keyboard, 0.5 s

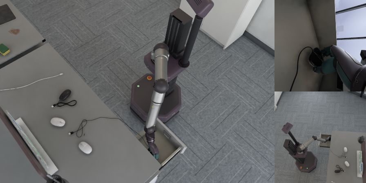R 181 1896 560, -38 79 -48, 78 0 -62, 51, tips 21 20 127, 23 88 127, 3 85 129, -12 100 122, -28 99 105. Camera 2449, 4 86 51, 100 -4 0

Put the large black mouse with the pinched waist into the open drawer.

> a1 f6 s1 x15 thumb 0 -13 3 index 0 8 0 middle 0 5 1
